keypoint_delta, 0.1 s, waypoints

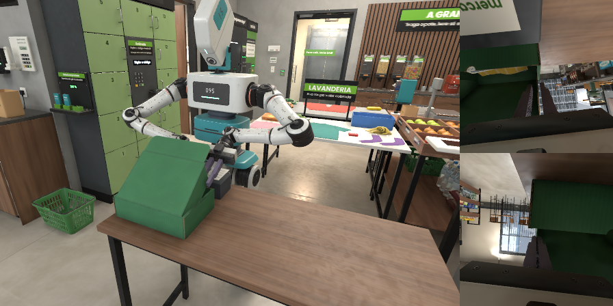R -330 435 894, -43 15 -89, 90 -6 -44, 3. L -80 424 797, -35 42 -84, 93 4 -36, 20. Base. Camera 558, 1 36 93, 100 -2 0

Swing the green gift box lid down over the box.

R499500500497503502505502498 L500500500503501499495500502 B500500500
